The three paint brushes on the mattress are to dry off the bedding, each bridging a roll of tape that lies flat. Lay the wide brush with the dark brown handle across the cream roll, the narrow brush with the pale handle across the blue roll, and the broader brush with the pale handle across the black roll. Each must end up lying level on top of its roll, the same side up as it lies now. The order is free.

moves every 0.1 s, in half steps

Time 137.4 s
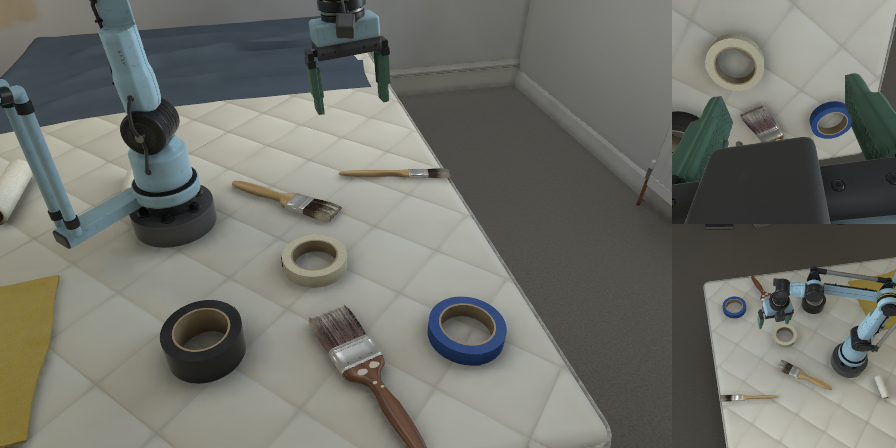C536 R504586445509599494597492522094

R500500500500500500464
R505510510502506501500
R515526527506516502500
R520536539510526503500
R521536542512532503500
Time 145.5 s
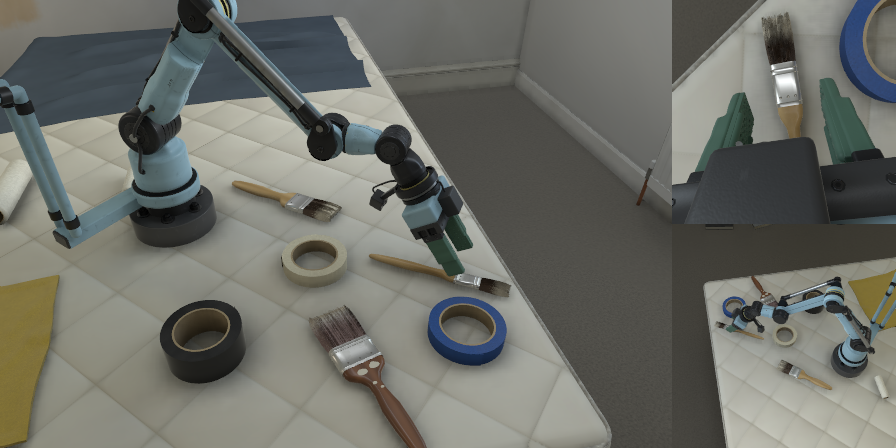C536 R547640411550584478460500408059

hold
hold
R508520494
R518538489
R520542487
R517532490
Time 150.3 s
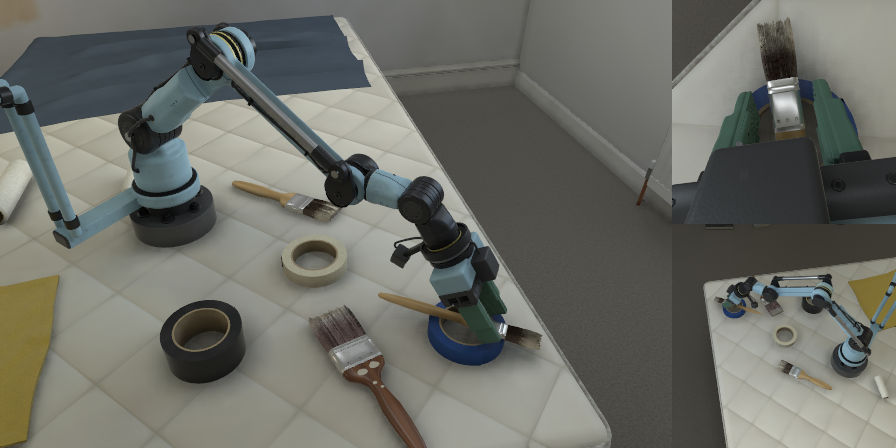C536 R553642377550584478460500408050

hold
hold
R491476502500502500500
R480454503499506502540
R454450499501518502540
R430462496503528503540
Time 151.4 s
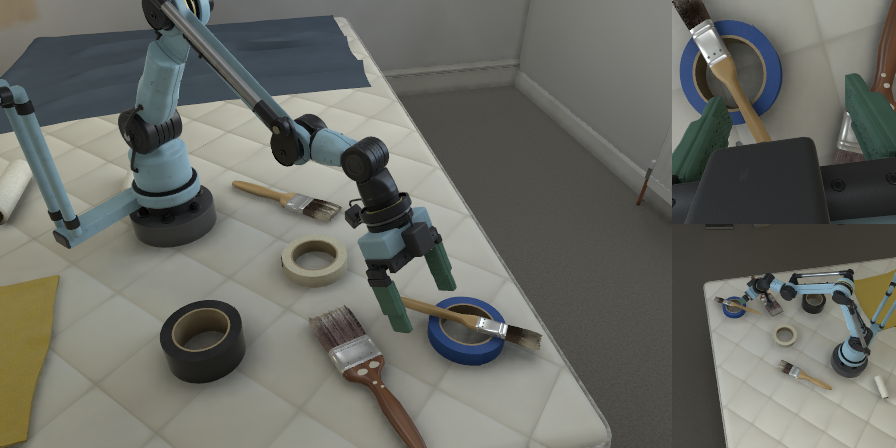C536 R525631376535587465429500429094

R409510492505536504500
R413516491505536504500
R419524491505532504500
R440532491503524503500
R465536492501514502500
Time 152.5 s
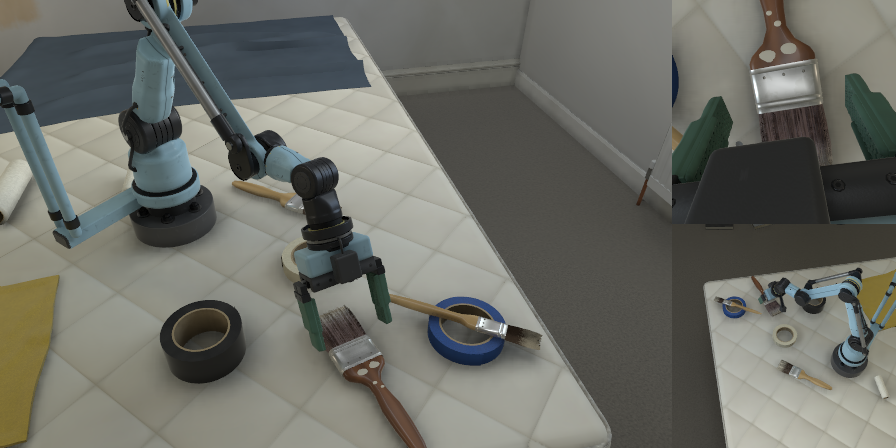C536 R502640373520589459411500455094

R508538479500502500500
R511542478
R508536481
R505520491
R501508496
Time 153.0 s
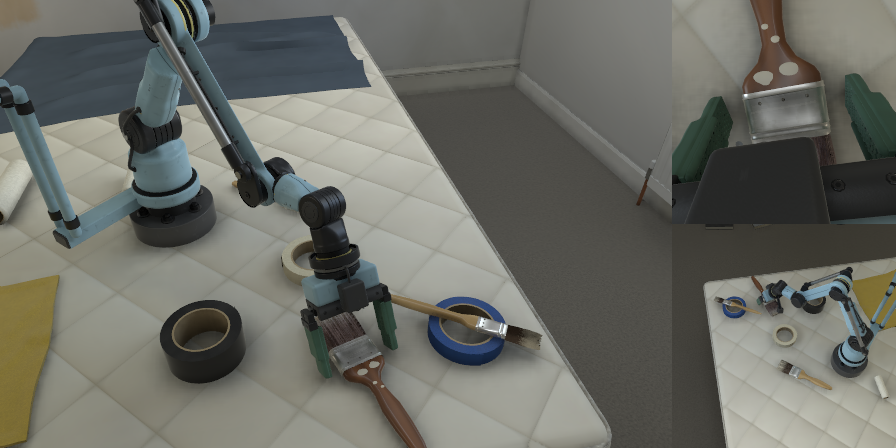C536 R504648369520589459410500456094

hold
R500500500
R500498500500500500460
R500500500500500500460
R500500500500500500460
hold
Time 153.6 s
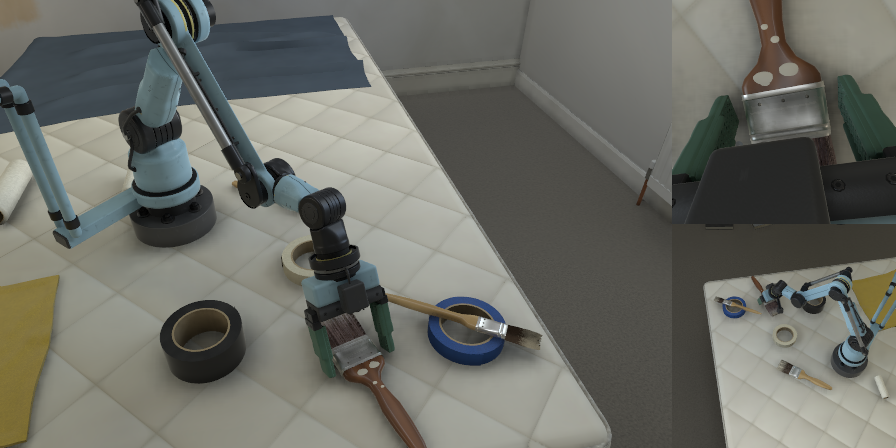C536 R504648369520589459410500456076

R500500500500500500460
R500500500500500500460
R500496500500498500490
R499472504500498500490
R497446512500496500490
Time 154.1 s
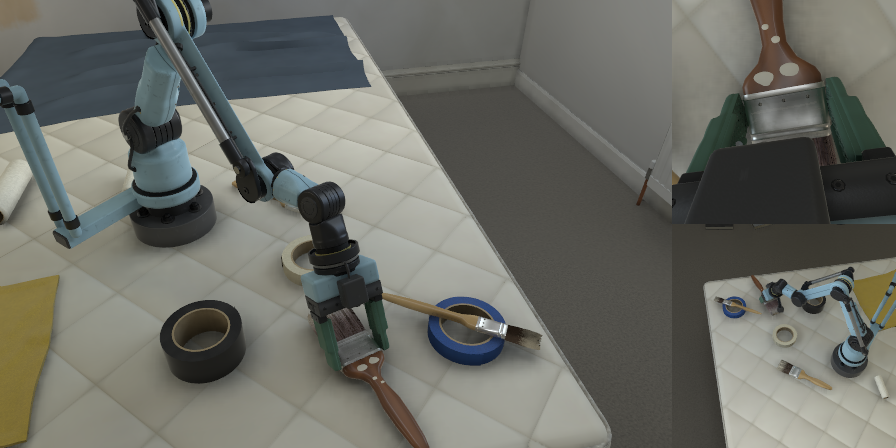C536 R504644369520589459411500455066

R487434538500486500500
R477438566500476500500
R468456589500470500500
R463472600500470500500
R460484603500470500500
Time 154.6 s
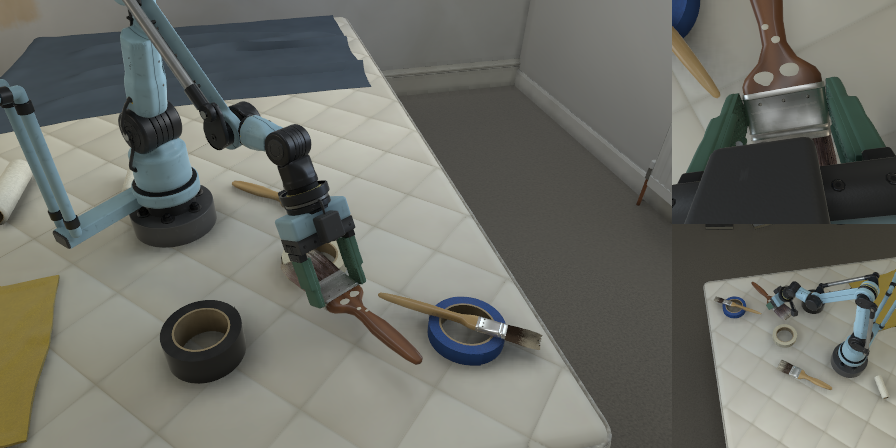C536 R496632389529589465423500436066

R462492603502470501500
R462498603502470501500
R461500605500470500500
R462504601500470500500
R464508596502472501500
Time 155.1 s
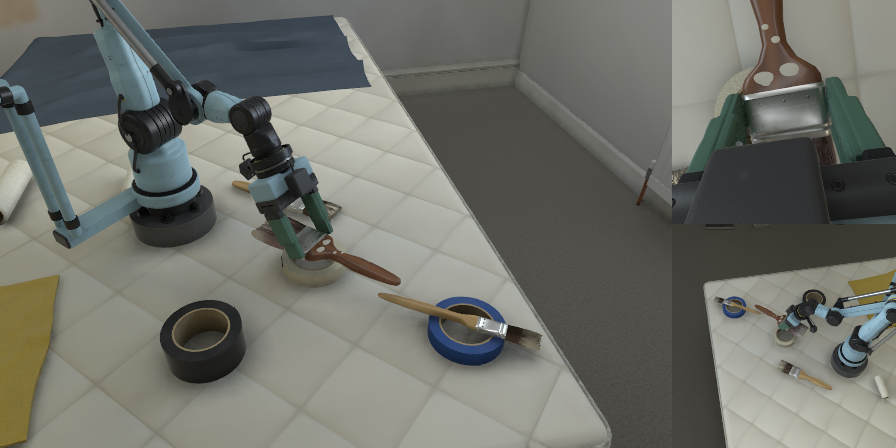C536 R486632416538589474443499418066

R472514575502480501500
R479518552502488501500
R490512528
R497506512500498500500
hold
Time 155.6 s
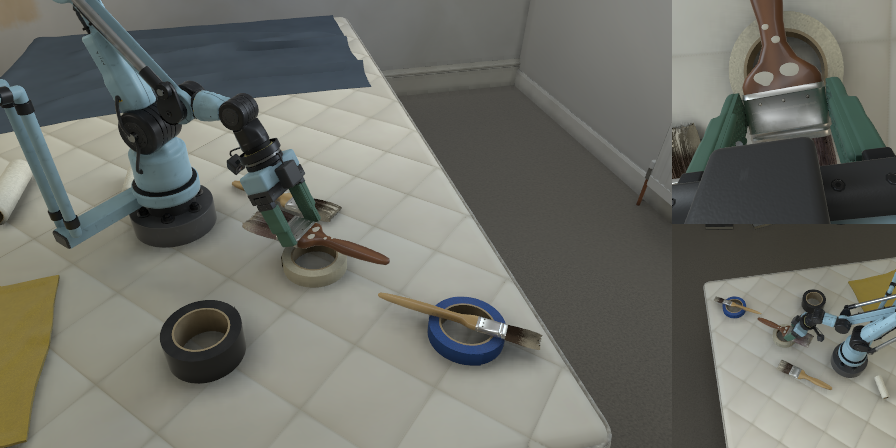C536 R482635426539589477450500413066

hold
R501498498
hold
R500508500
R500524500
R501532498
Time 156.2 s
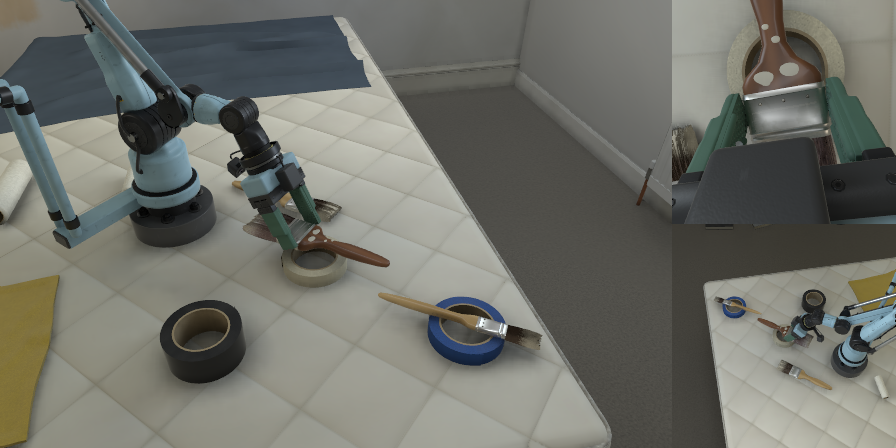C536 R482637426540589477450500413066

R501530498
R500522500502500501525
hold
R498502499
hold
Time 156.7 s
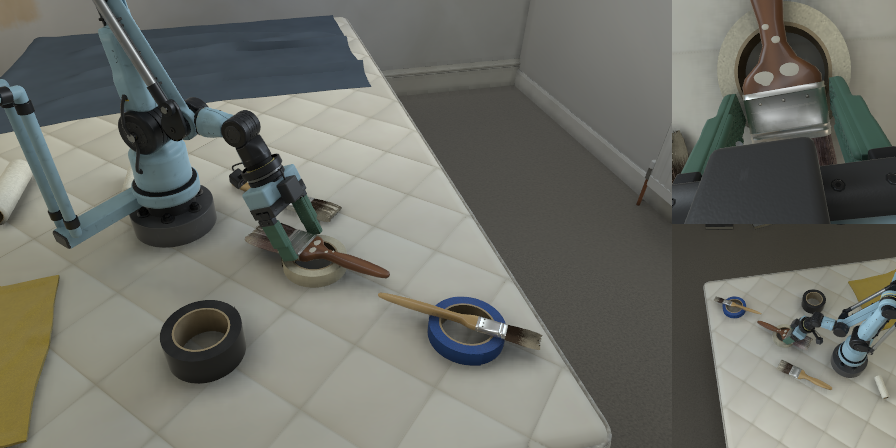C536 R482642426540589478450500413078

hold
hold
hold
hold
R499478504
R498454508500500500494
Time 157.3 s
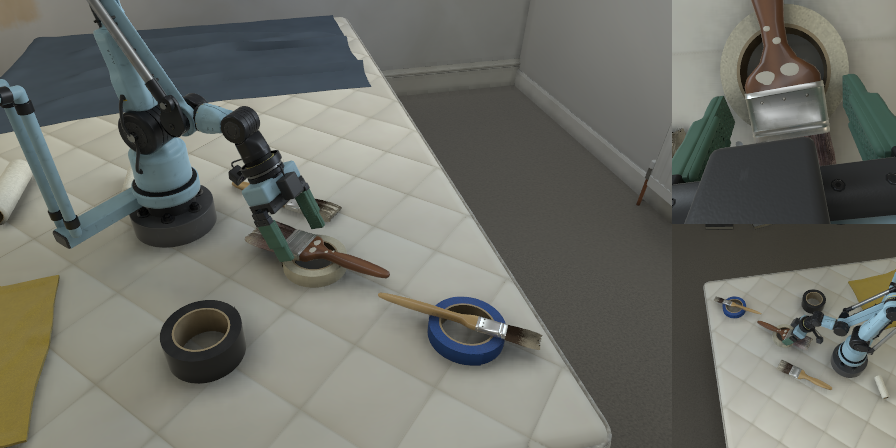C536 R482639426539589478450500413091

R504450530501500502500
R518456561501500504500
R525472586503500505500
R523490600505500506500
R505502606505500506500
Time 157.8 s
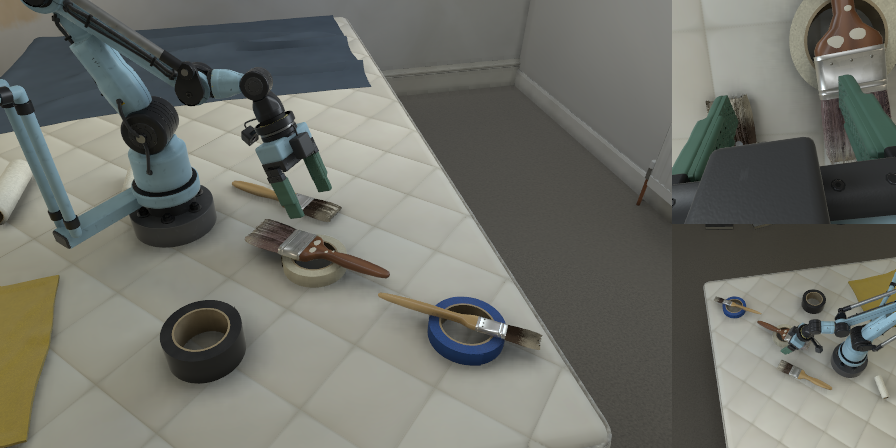C536 R486631443536591479450500413085

R482506605504500507500
R463510598504500507500
R457516592507500506500
R463528570
R477540543503500503500
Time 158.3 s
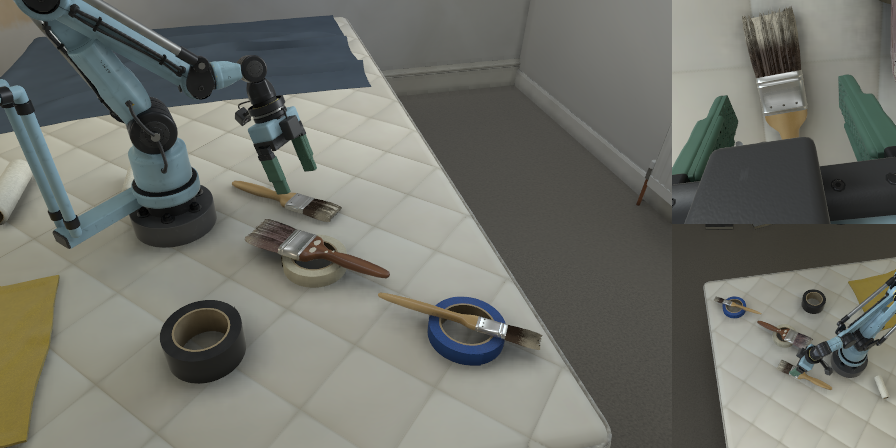C536 R478636467531593482450500414085

R489534522503500503500
R495518509
hold
hold
hold
hold
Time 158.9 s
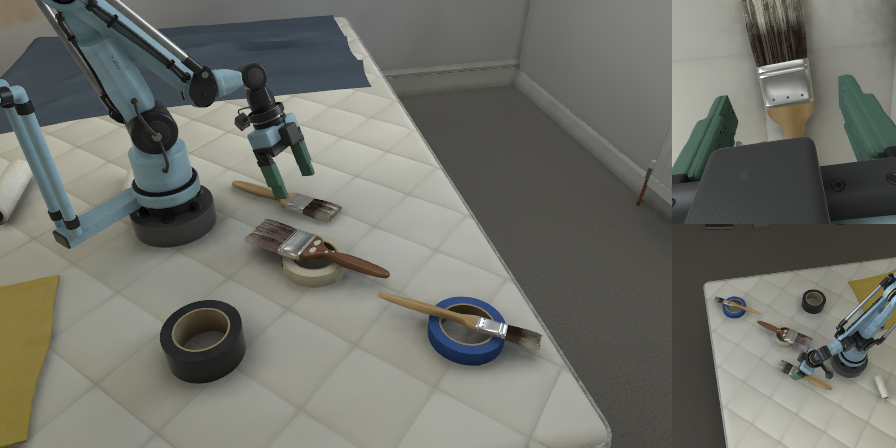C536 R477639469530594483450500414085

R506522495
R511542491
R514546489
R511538491
R506522495
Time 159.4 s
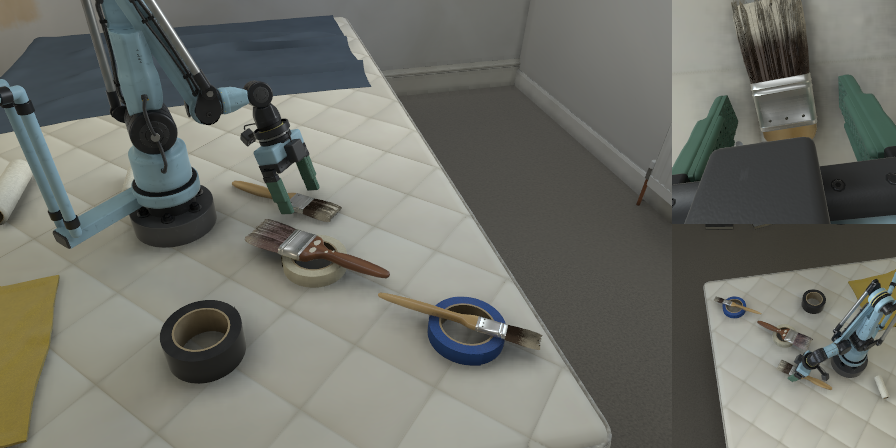C536 R479648467530594483450500414085

hold
hold
hold
R500500500499500502460
R500500500500500500460
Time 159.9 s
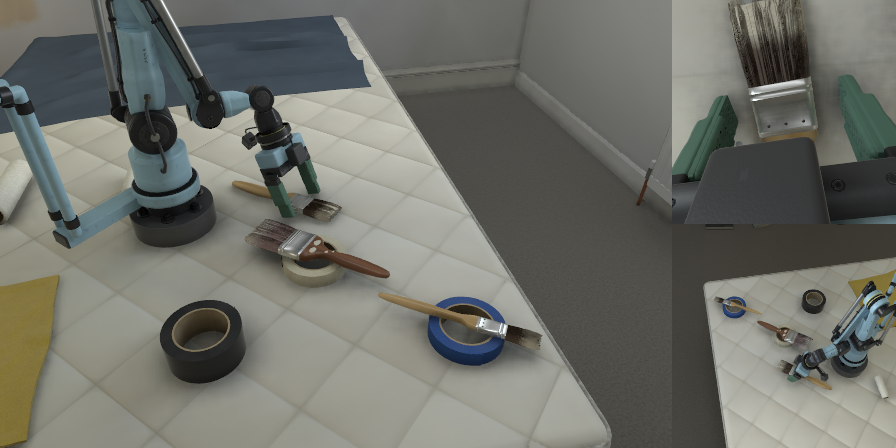C536 R479649467530594483450500414085

R500500500500500500460
hold
R500500500500500500460
R500500500500500500460
R500500500500500500490
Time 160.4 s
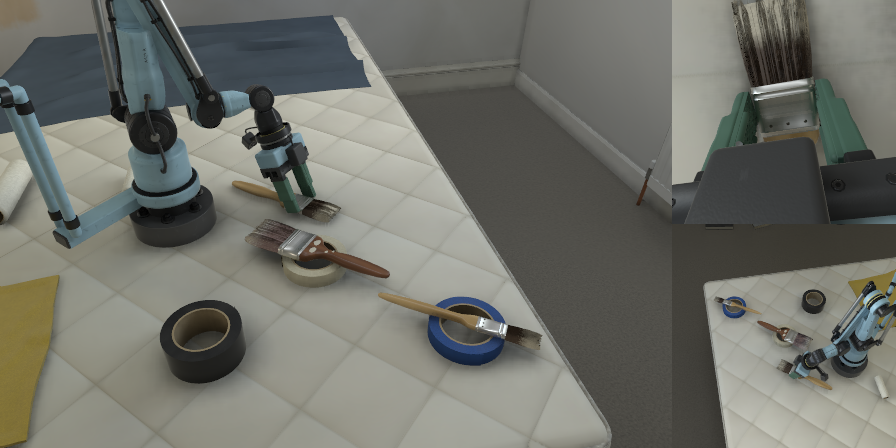C536 R479649467530594483450500414050

R500500500500500500490
R500486500500500500490
R502464499
R502446494
R502436478
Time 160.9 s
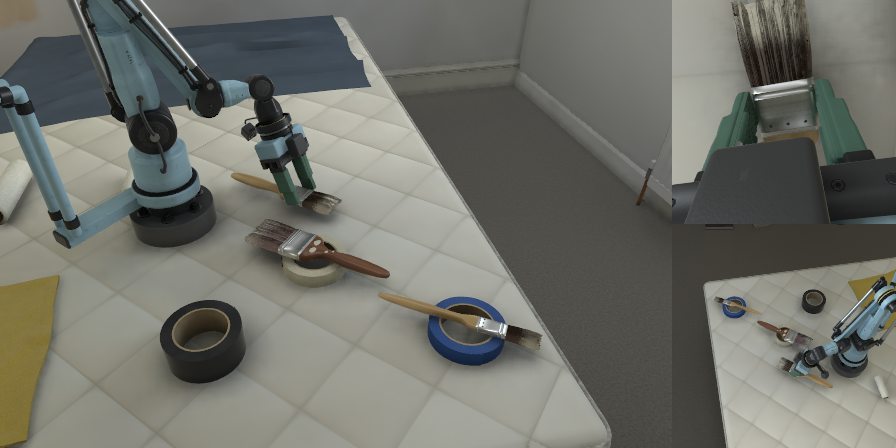C536 R480642467529594483450500414049

R503434459
R505440439500502500500
R508452417498504499500
R511464399498504499500
R511478391498504499500
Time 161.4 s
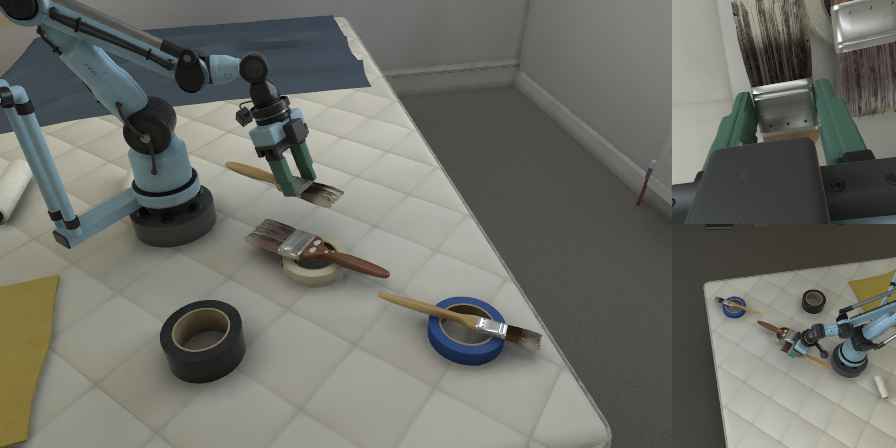C536 R481628449529594483448500414049

R510488386
R508494386498504499500
R504496387
R498498385498504499500
R489500386
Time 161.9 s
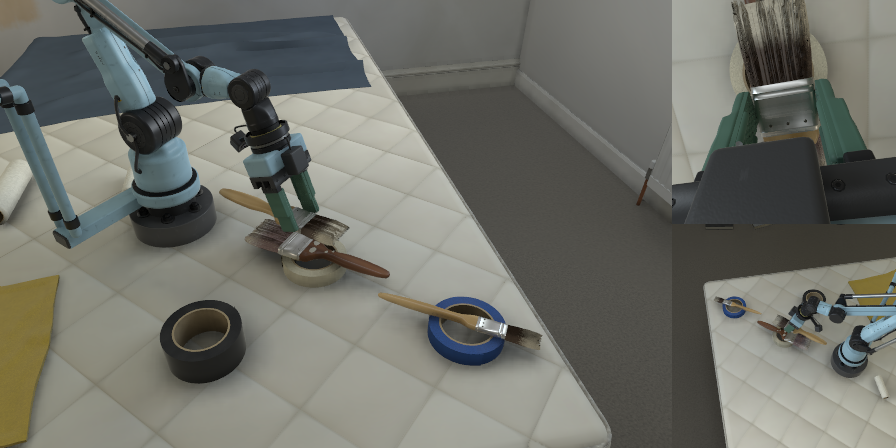C536 R483626420529594482446500416049

R479500388500504500500
R467498392
R457498396498504501500
R446500399498504501500
R436500406
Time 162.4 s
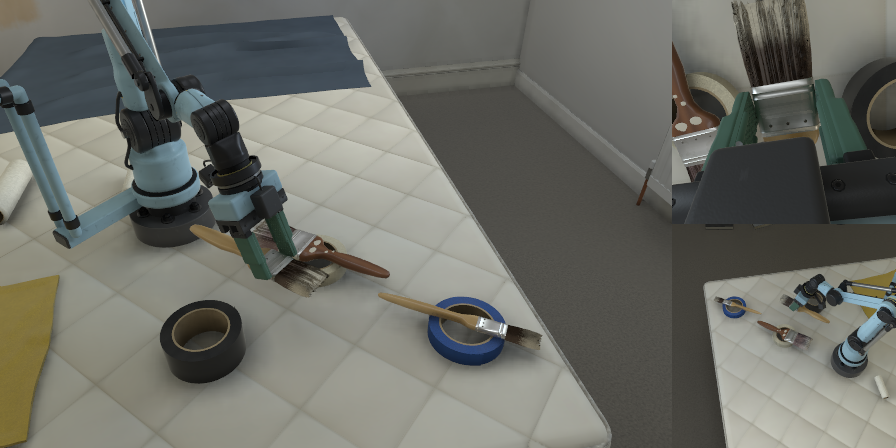C536 R473626392528594481443500418049

R431502413500504500500
R430506417
R439514430
R455522447498502501500
R472520467
